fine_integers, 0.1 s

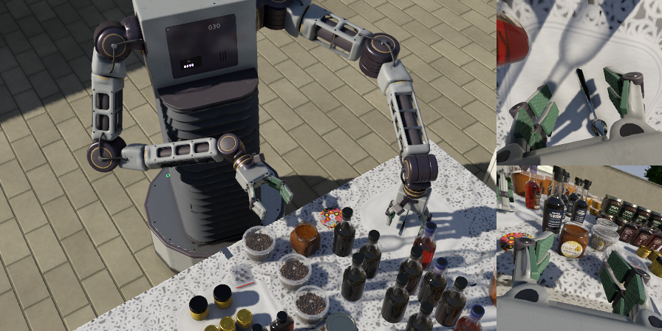R 548 81 77, 93 30 -23, 31 -95 0, 82. L 699 429 33, 1 0 -100, -72 -69 -1, 81. Camera 1561 -265 1419, -65 17 -74, 29 95 -4
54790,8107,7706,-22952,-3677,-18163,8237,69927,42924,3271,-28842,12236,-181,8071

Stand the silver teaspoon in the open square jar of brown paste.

54798,8122,7705,-22949,-3676,-18163,8237,69557,42625,2962,-29096,11746,-139,4528
